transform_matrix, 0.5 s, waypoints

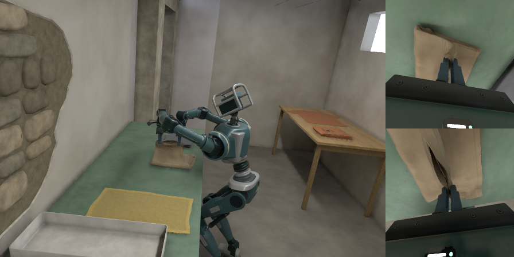R 359 118 134, 0 0 -100, 42 -91 0, 7. L 480 182 135, 0 1 -100, 43 -90 -1, 7. Base. Camera -548 1740 866, 43 -85 -31, -87 -47 10
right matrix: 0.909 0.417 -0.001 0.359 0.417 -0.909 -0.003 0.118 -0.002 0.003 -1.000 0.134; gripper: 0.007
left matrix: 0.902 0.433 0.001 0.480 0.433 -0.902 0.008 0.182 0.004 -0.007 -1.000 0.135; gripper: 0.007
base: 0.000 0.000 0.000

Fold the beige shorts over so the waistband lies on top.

right matrix: 0.909 0.418 -0.001 0.354 0.418 -0.909 -0.002 0.127 -0.002 0.001 -1.000 0.134; gripper: 0.004
left matrix: 0.902 0.432 0.000 0.475 0.432 -0.902 0.009 0.191 0.004 -0.008 -1.000 0.135
base: 0.004 -0.009 0.000
